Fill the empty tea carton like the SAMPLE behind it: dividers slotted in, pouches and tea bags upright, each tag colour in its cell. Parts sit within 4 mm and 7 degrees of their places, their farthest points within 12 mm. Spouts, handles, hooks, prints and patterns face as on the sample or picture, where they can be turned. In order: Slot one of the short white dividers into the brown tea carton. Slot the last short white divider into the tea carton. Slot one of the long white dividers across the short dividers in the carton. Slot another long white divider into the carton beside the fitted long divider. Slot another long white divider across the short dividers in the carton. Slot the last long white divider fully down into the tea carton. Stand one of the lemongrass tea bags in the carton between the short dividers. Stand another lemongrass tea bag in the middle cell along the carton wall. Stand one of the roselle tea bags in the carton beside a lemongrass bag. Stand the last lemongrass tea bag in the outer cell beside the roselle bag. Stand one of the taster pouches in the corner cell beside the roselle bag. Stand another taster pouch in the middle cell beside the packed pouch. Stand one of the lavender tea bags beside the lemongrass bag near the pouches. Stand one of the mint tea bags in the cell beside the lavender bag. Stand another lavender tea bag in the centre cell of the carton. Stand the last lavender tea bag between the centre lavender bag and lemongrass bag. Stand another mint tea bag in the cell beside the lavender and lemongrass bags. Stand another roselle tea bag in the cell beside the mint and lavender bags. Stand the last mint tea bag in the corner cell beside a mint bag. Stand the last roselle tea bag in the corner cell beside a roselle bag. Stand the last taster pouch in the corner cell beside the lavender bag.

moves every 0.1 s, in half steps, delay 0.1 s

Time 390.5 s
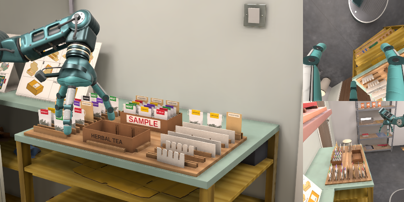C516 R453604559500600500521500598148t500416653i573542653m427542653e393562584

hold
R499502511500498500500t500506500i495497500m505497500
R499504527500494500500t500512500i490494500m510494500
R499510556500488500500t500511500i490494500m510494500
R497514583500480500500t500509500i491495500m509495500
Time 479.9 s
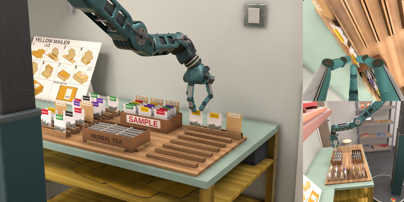C516 R540636688500600500400500505013t500485653i513507653m486508652e484561638

Rt500505500i495497500m504497500
R501500498t500505500i495497500m504497500
Rt500501500i499500499m505497500
Rm505497499
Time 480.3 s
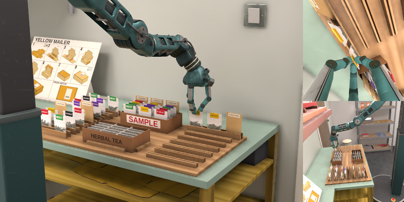C516 R540637688500600500400500505006t500490653i510506654m490506653e484561638

Rt500499499m506497499
Rt500504498i494496497m504498497
R502502501t500508497i489494495m507496495
Rt500511496i485492493m510494493
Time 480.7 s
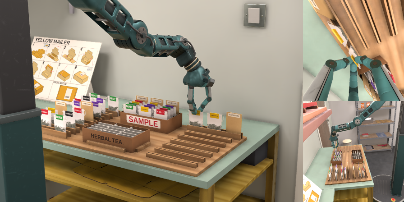C516 R540637688500600500400500505003t500490652i510506653m493504652e484561639

Rt500509496i486492493
hold
hold
R500482500
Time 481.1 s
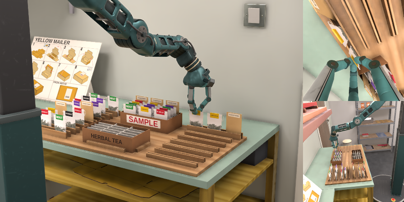C516 R541637688500600500400500505000t500492652i509505653m494504652e484561639

R498464499
R497448496
R491442491
R472454473498500499500
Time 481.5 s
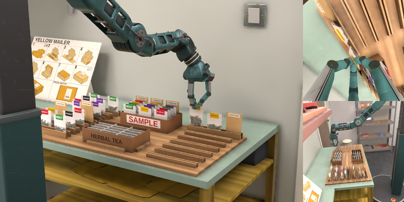C516 R540629688500600500400500505000t500492652i509505653m494504652e482565636

R448476453497500501500
R428490440
R416494437497500501500
R408496443495500502500
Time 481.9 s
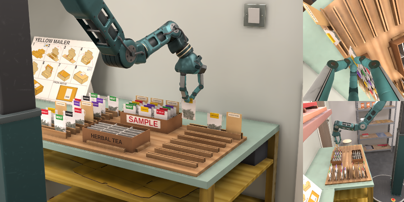C516 R528624677500600500400500505000t500492652i509505653m494504652e471579624

R405498450495502502500
R401498459
R398498469496500503500
R393500478495500502500
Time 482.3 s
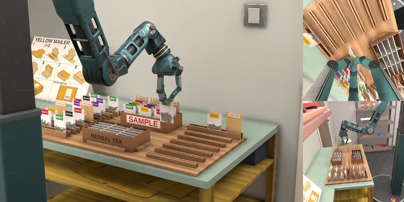C516 R508622667500600498400500506000t500492652i509505653m494504652e458587614

R394500485
R393498491
R396498498497502501500
R413500500
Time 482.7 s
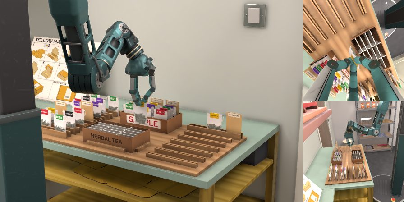C516 R485622664500600496400501506000t500492652i509505653m494504652e449590609

R434500500496500503500
R462500499
R484500500
hold
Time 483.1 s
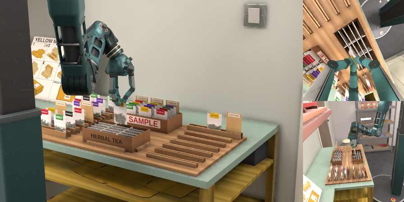C516 R472622664500600494400500506000t500492652i509505653m494504652e447590608

hold
hold
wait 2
R499498502
hold
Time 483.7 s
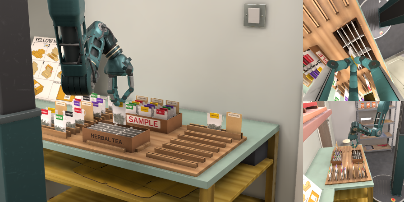C516 R472622664499600494400500506000t500492652i509505653m494504652e447590608

hold
hold
R501508498504502502500
R503516499505502503500
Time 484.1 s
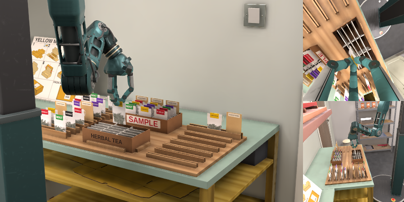C516 R472622664499600495400499506000t500492652i509505653m494504652e447590608

R503524499505502503500
R501530498
R500538500
R501544503
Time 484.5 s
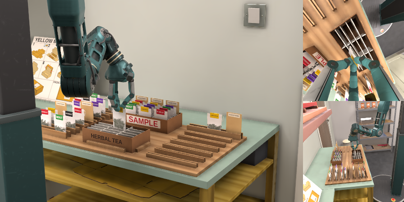C516 R472629664497600497400498507000t500492652i509505653m494504652e447591605

R500544500
R500536500
R500522500t500504497i491495494m506497496
R500510500t500498499i498499498m499500499
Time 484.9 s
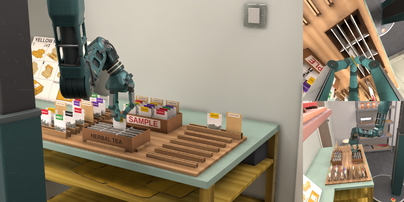C516 R472636664497600497400498507000t500492652i509505653m493504652e446591603

Rt500494500i503502499m495503500
Rt500494501i503502500m494503501
Rt500494501i503502500m494503501
Rt500498500m497502501
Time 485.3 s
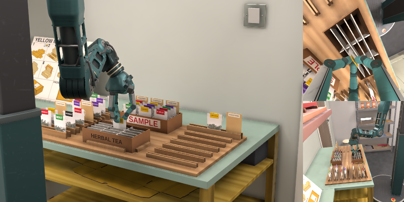C516 R472637664498600497400498507011t500486653i512507653m488507652e446591603

Ri501500500
R500496500
R502482501m501500500
R509468500t500497500i503502500m498501500
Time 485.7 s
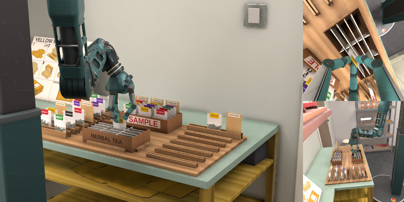C516 R472635664498600497400498507013t500485652i513507653m487507653e446591603

R536466501t500496500m497502500
R565472502
R590476502
R604478502501500498500
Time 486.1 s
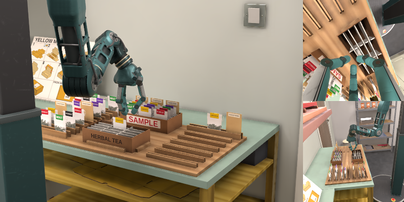C516 R485629665497600497400497507020t500481652i516509653m484509653e450590607

R610478504
R610478504501502498500
R608478503
R608478503502500496500
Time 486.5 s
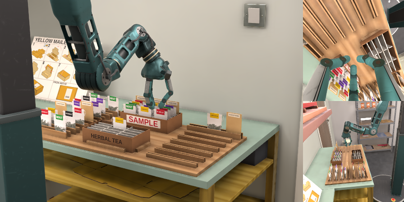C516 R509624665497600498400498508020t500481652i516509653m484509653e461586614

R608478503
R607478504
R607478504
R608478503503502499500
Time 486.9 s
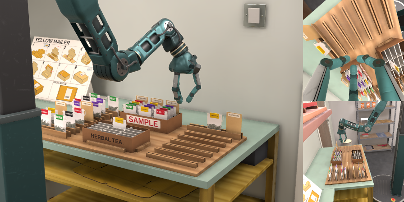C516 R533619666498600498400498508020t500481652i516509653m484509653e474579621

R608478503
R608478503502500496500
R607478504
R605478505502500496500
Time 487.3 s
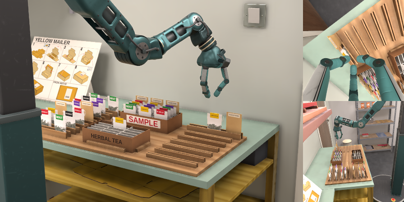C516 R556615667499600499400499508020t500481652i516509653m484509653e490567626

R589480504
R567486503
R537492502
R515496502
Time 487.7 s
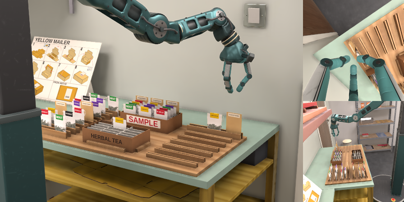C516 R571612667499600500400499509020t500481652i516509653m484509653e501553629

R504498500
hold
hold
hold
R499506502
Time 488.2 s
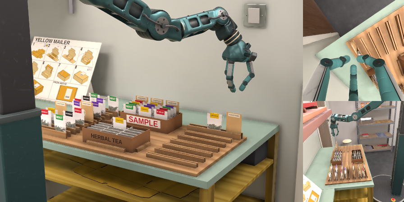C516 R572611667500600500400500509020t500481652i516509653m484509653e502553629

R499518502e500518500
R500534500e500538500
R500544500e498548499
R500546500e500546500
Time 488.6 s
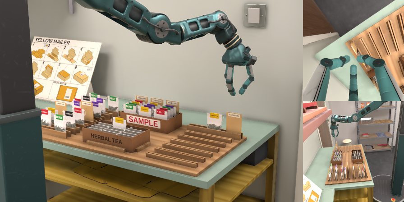C516 R572617667500600500400500509020t500481652i516509653m484509653e502559629

R500540500e500542500
R500526500e500530500
hold
hold
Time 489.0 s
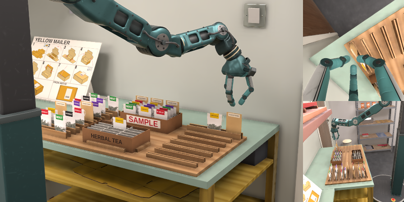C516 R572624668500600500400500509020t500481652i516509653m484509653e502566629

hold
hold
R500514500
R498526499
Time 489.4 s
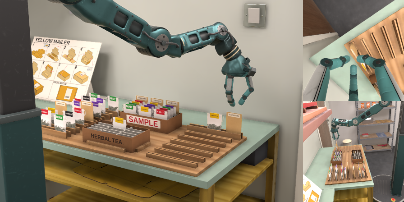C516 R572624668500600500400500509020t500481652i516509653m484509653e502565629

R497536501
R497542501t500502500i497498500m503498500
R499534502t500504500i495497500m505497500
R502522501t500504500
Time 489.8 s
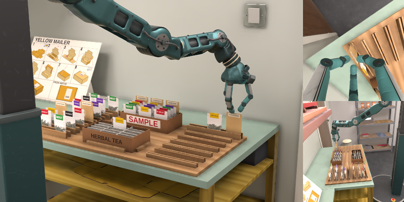C516 R571632668500600500400500509018t500482652i515508653m485509653e502564630

R502510501t500504501i495497500m505497500
R500504500t500504501i495497500m505497500
Rt500505500i495497500m505497500
Rt500506499i499499499m503498499
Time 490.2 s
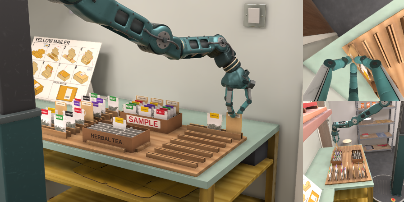C516 R572634668500600500400500509006t500487653i510506653m491505653e502564630

Rt500507499m500500499
hold
Rt500502498i493496497m505497497
Rt500504497i489493495m510494496
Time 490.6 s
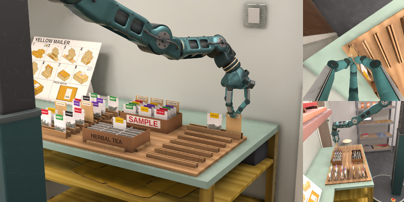C516 R572634668500600500400500509003t500493653i511506653m491505653e502564630

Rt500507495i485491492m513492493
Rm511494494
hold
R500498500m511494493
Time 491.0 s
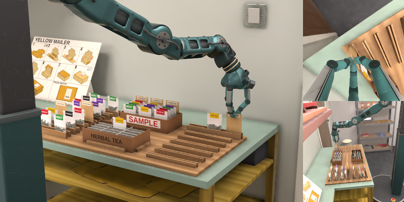C516 R572634668500600500400500509000t500492652i509505653m494504652e502564630

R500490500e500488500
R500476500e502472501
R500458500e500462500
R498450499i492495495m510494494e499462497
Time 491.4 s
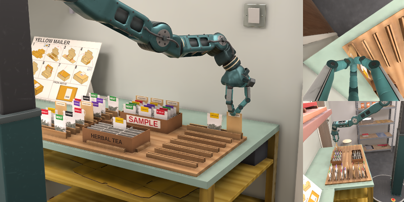C516 R572630668500600500400500509000t500493651i505503651m494503652e502559630

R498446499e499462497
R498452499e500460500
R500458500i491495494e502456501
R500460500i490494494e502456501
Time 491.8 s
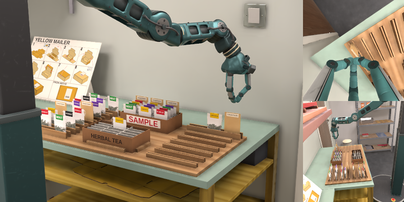C516 R572619668500600500400500509000t500492652i506503652m494504652e502550630

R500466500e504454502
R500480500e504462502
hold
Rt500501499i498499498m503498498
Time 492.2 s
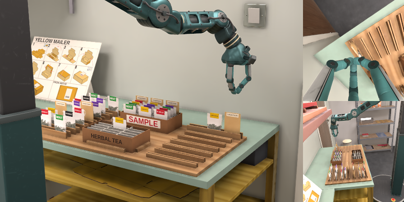C516 R572614668500600500400500509000t500492652i506503652m494504652e502543630

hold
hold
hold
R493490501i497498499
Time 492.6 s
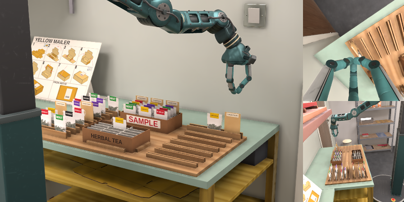C516 R572614668500600500400500509000t500491652i507504651m493504652e502543630

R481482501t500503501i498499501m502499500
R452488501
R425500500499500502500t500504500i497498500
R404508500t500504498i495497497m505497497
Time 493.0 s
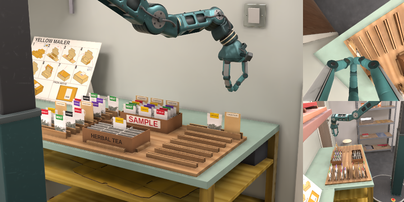C516 R565612668500600500400500509000t500492654i507504653m492504653e494555627

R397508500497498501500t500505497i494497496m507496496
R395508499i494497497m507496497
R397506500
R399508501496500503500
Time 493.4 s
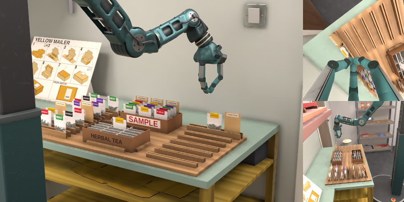C516 R542613668500600499400500508000t500492653i507504653m493504653e478569622

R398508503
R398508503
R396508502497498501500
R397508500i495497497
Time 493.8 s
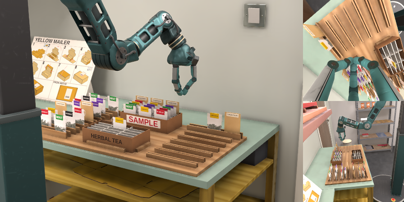C516 R520615668500600498400500507000t500492653i507504653m493504653e465576618

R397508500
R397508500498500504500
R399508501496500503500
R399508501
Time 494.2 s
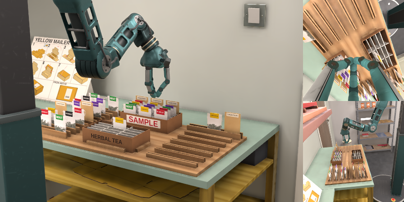C516 R497616668500600496400500507000t500492653i507504653m493504653e454580613

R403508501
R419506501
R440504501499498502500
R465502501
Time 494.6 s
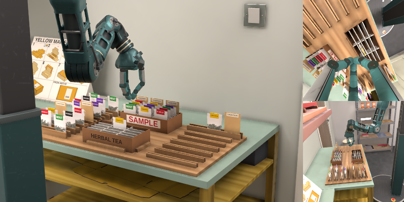C516 R478618668500600495400500507000t500492653i507504653m493504653e448581610

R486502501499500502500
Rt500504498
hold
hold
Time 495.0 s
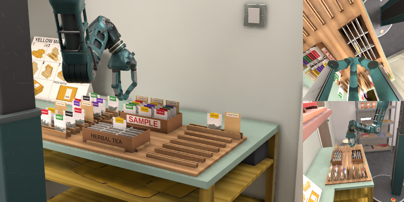C516 R475618668499600495400499506000t500492653i507504653m493504653e448581610

R500506500496500503500m505497497
R502516501493500505500
R502524501494498506500
R502530501497498505500
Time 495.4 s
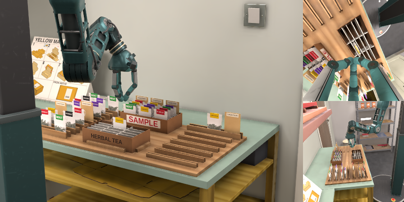C516 R475620668497600492400497506000t500492653i507504653m493504653e448581612

R501538498
R501544498
R500544500
R500538500i496497497
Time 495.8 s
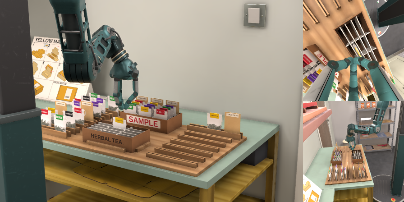C516 R475629668495599490400495505000t500492653i507504653m493504653e448581610

R500524500t500501498i498499497m502499497
R500510500t500497499i503502499m497502499
R500502500t500494500i506504500m494504500
Rt500494500m494503500
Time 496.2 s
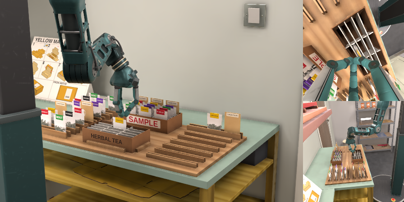C516 R475634668495599491400496505002t500490652i508505652m492505652e448581610

hold
hold
R502484501
R507470499t500497500i503502500m497502500
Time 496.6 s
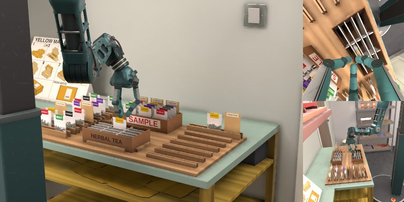C516 R475633668495599491400496505013t500485652i513507652m487508652e448581610

R530468503t500496500
R555474508501500498500t500497500
R579478510
R597482510503498499500
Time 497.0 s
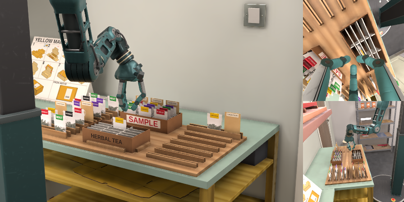C516 R484627669496600491400496505020t500482652i516509652m484509652e452580613

R603482511504498497500
R603484511504498497500
R601484512504498497500
R601484512504498497500
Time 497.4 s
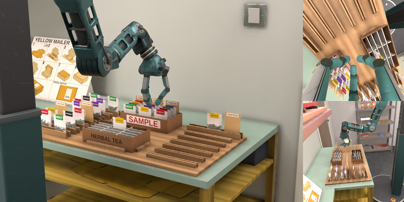C516 R506623672496600493400496504020t500482652i516509652m484509652e462576619

R602482510505498496500
R603482511
R602484513504498497500
R601484512505498498500
